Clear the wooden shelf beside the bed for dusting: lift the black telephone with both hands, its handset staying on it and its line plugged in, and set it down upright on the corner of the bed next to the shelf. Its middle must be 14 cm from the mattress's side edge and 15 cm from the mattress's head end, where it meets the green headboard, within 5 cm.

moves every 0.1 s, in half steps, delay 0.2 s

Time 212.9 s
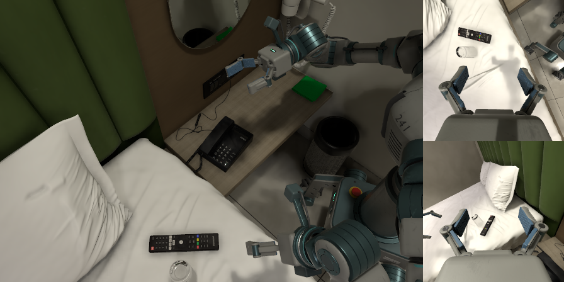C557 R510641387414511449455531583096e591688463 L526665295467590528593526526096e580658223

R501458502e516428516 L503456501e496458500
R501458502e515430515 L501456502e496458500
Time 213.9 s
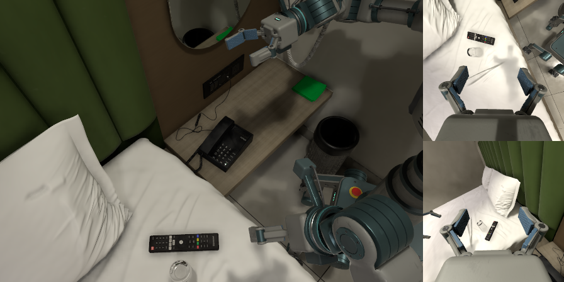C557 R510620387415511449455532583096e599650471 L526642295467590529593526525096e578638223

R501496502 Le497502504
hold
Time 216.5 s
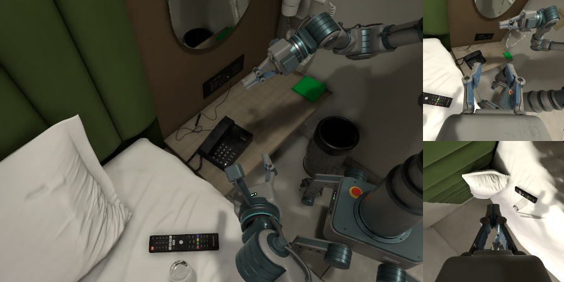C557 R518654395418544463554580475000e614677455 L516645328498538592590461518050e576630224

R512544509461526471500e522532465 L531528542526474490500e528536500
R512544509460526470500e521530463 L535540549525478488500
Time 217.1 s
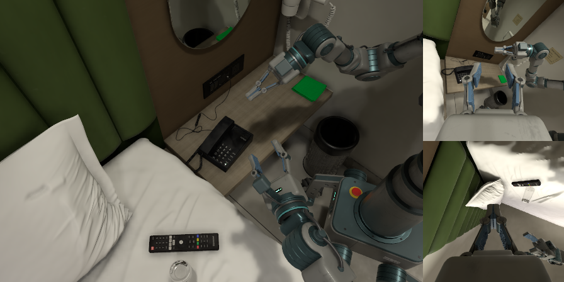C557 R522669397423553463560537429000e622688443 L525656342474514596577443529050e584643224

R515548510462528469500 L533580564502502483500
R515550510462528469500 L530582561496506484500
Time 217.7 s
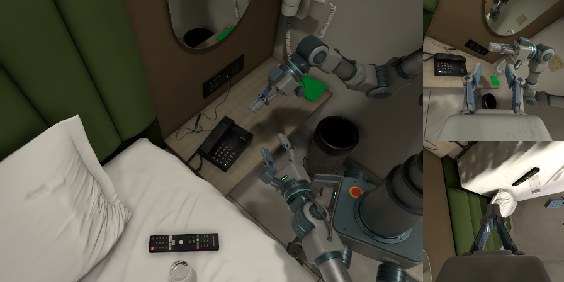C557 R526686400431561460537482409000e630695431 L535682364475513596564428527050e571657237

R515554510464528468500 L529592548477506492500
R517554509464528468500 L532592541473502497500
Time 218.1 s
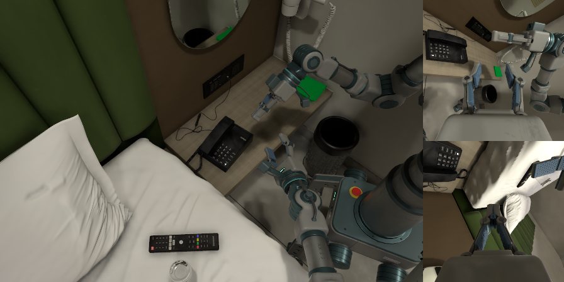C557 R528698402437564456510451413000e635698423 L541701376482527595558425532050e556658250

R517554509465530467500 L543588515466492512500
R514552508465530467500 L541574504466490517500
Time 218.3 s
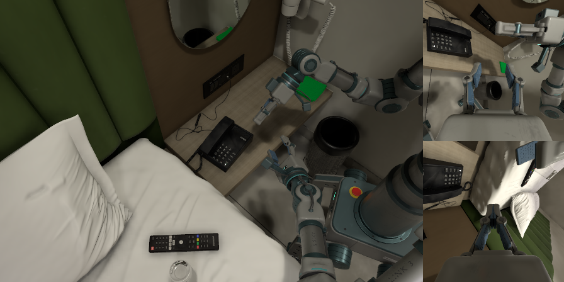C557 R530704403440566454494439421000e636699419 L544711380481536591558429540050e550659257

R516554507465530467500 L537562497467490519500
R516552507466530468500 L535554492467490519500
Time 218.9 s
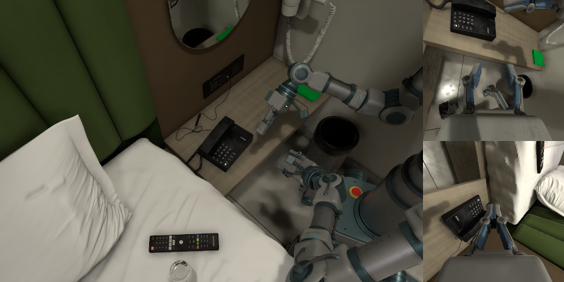C557 R535723406448567446447426459000e638700409 L556734380463560571562460567050e546668276

R511540508474522473500 L522524483477492515500
R509530504479518479500 L517516486482494513500e509520529
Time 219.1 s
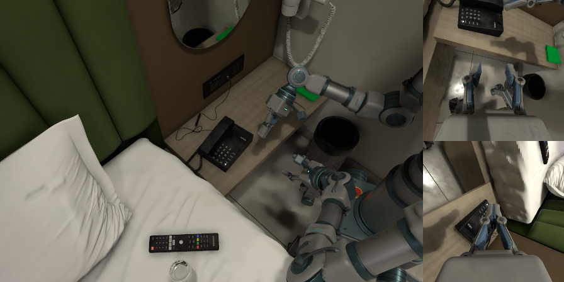C557 R537730407451566443431431479000e637700407 L560739378454564561562475574050e549674282

R508522502487512485500 L513510490487496510500e507514524
R504510503493506492500 L508504493491496505500
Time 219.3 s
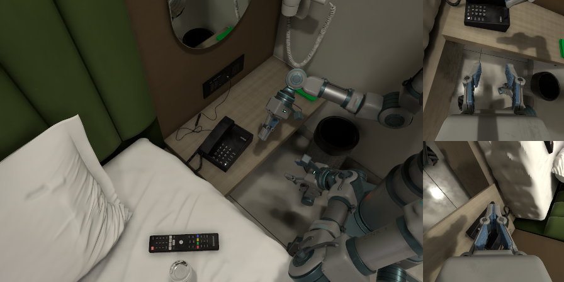C557 R537734407452565441425434488000e636700406 L562741377450566556562483577050e550675283

L503500498
L502498499500500500500
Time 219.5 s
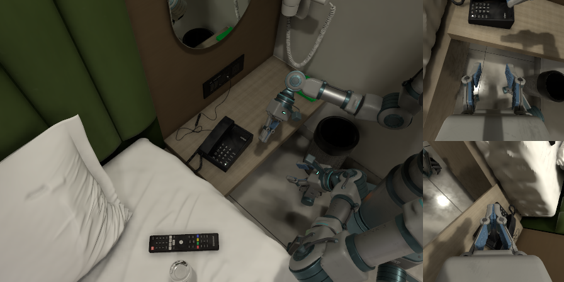C557 R538737408453564439421439496000e636700406 L563743375446567551561489578050e551677286

hold
hold
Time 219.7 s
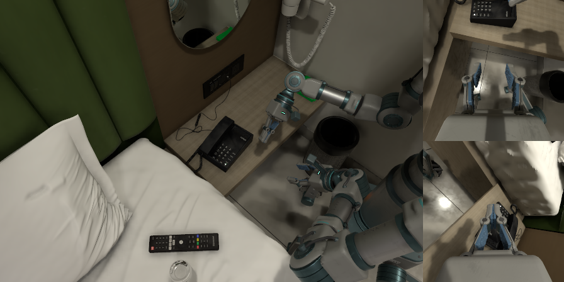C557 R538737408453564439421439497000e636700406 L563743375445567550560491579050e551677286

hold
hold
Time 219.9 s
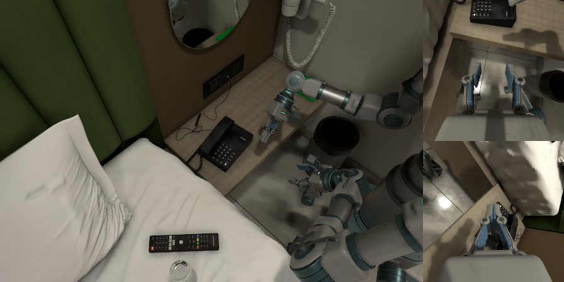C557 R538737408453564439421439497000e636700406 L563743375446567550561490579050e551677286

R503496501 L501496502
R503494501
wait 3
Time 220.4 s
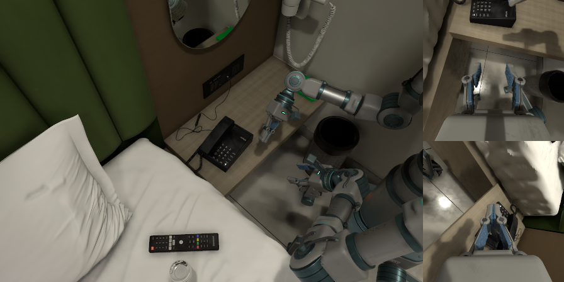C557 R538737408453564439421439497000e636700406 L563743375446567550560490579050e551677286

B504498500
B515494500
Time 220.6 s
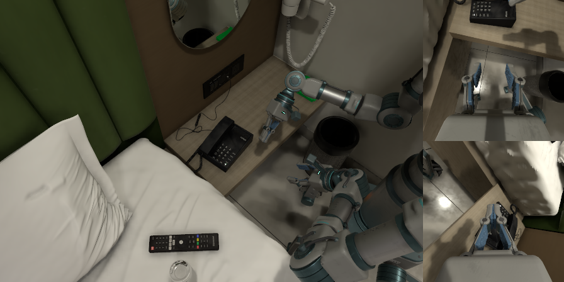C557 R538737408453564439421439497000e636700406 L563743375446567550561490579050e551677286

B528489500
B534487500
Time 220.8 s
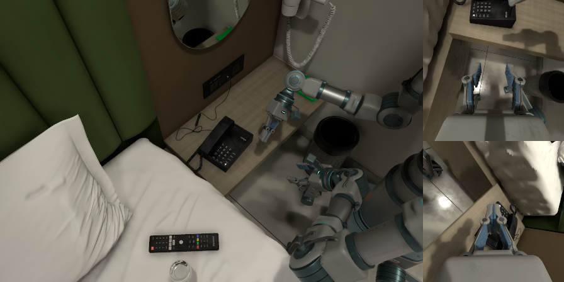C557 R537736409453564439421439497000e635700406 L563743376445567550561490579050e551677287

B528489500
R505496502500500500500 B514494500
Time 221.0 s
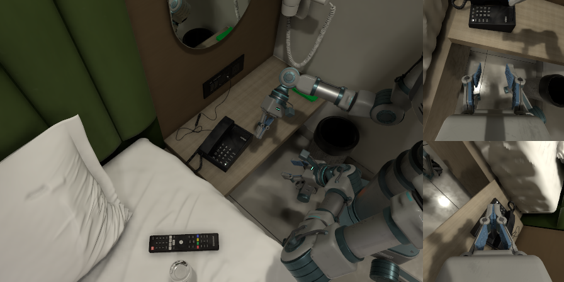C557 R530737415453564439420439497000e628700413 L555743382446567550560490579050e544677294

hold
R505492493 B500501500
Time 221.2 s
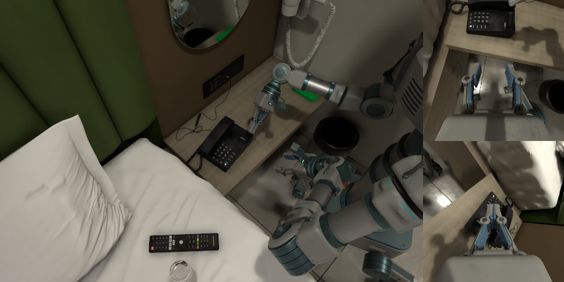C557 R527737419454564439420440497000e625700416 L552743386446568550560490579050e541677297

B502501500
B503499500
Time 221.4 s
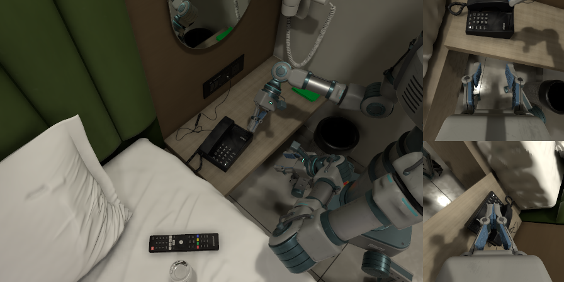C557 R528737419453564439421439497000e626700416 L553743386445567550561491579050e541677297

B504498500
B505497500
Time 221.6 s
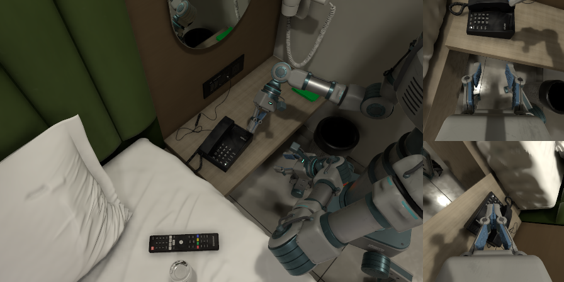C557 R527737418453564439420440497000e625700416 L552743385446567550560490579050e541677296

B506497500
B507497500
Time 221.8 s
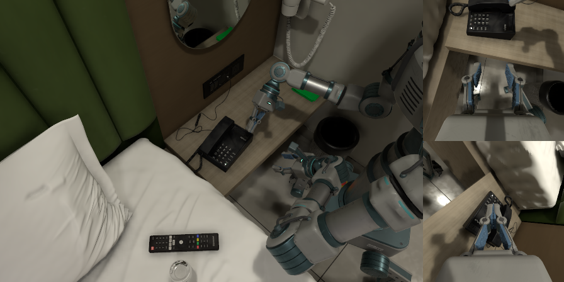C557 R527737419453564439420440497000e624700416 L552743386446567550561490579050e540677297

B508497500
B508497500
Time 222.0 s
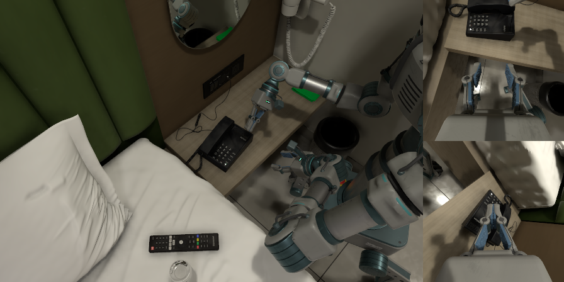C557 R526737420453564439420440497000e624700418 L551743387446567550561490579050e539677298

B508497500
B509497500
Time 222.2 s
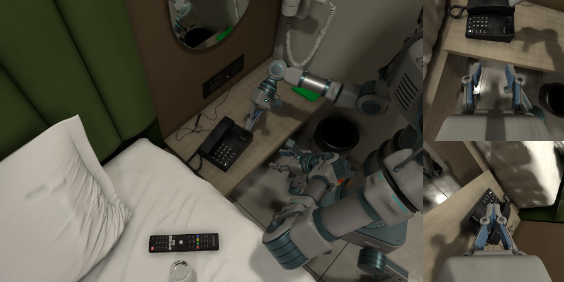C557 R524737421453564439420440497000e622700419 L549743389446567550561490579050e538677299

B510497500
B510496500
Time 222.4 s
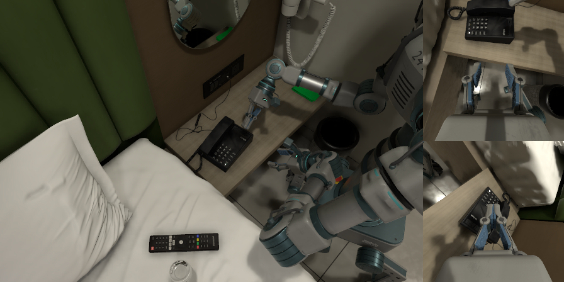C557 R523737423453564439420440497000e621700420 L548743390446567550561490579050e536677301

B510496500
B510496500
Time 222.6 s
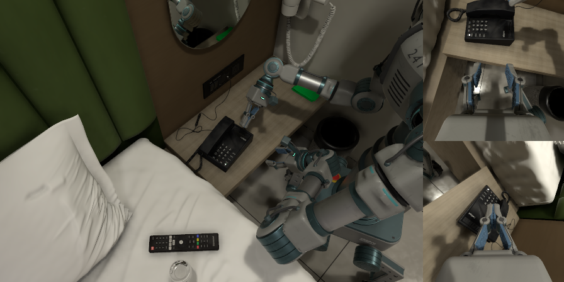C557 R521737424453564439420440497000e619700422 L546743391446567550561490579050e535677302

B510496500
B510496500
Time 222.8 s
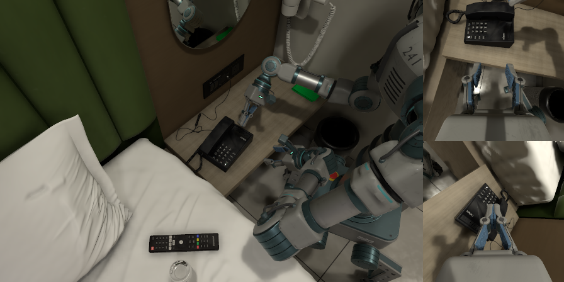C557 R520737426453564439420440497000e618700423 L545743393446567550561490579050e533677304

B510496500
B510496500
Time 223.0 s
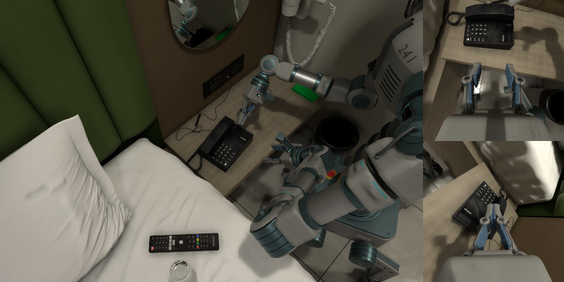C557 R518737427453564439420440497000e616700425 L543743395446567550561490579050e531677305

B509496500
B508497500
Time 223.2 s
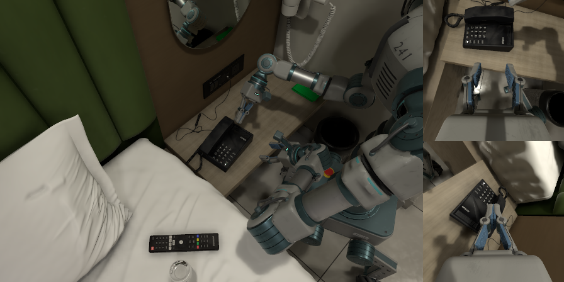C557 R516737429453564439420440497000e614700426 L541743396446567550561490579050e530677307

B508497500
B508497500
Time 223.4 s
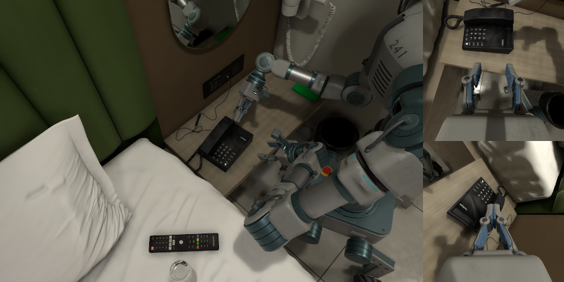C557 R515737431453564439420440497000e612700429 L540743398446567550561490579050e527677309

B507497500
B506498500
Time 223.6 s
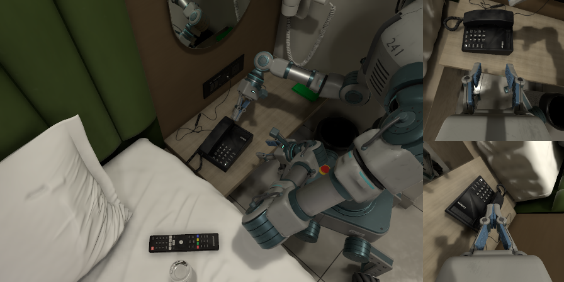C557 R514737432453564439420439497000e611700429 L539743399446567550561490579050e527677310

B505498500
B504498500
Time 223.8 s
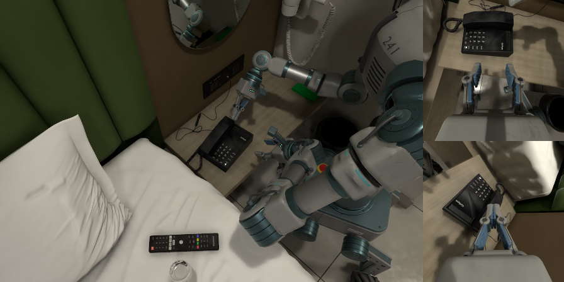C557 R512737433454564439420440497000e610700430 L537743400446567550561490579050e526677311

B504499500
hold
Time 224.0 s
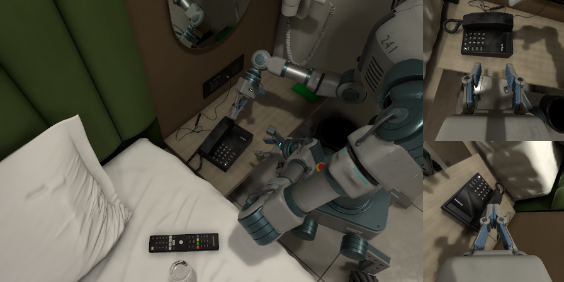C557 R512737434453564439420440497000e609700431 L537743401446567550561490579050e525677312

B501500500
hold
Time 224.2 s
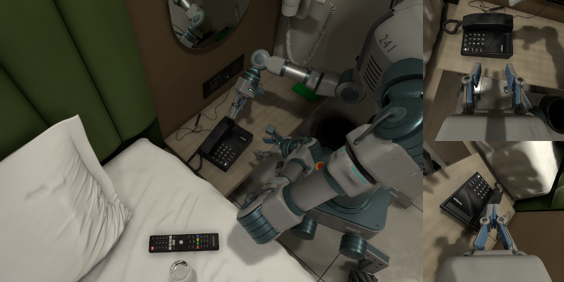C557 R511737434453564439420439497000e609700432 L536743402446567550561490579050e524677312

B501499500
hold
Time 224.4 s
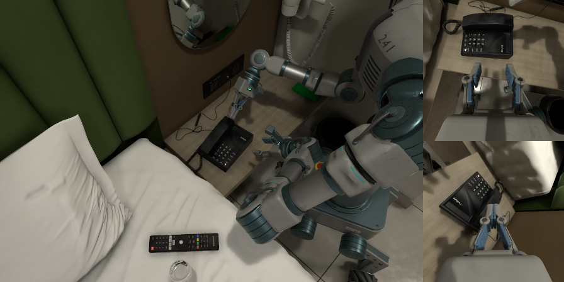C557 R511737434453564439420440497000e608700432 L536743401446567550561490579050e524677313

B501499500
B502500500
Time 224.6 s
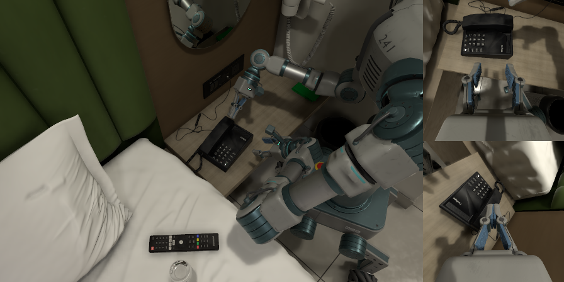C557 R511737434453564439420440497000e608700432 L536743402446567550561490579050e524677313

B502499500
R500498500 B503499500
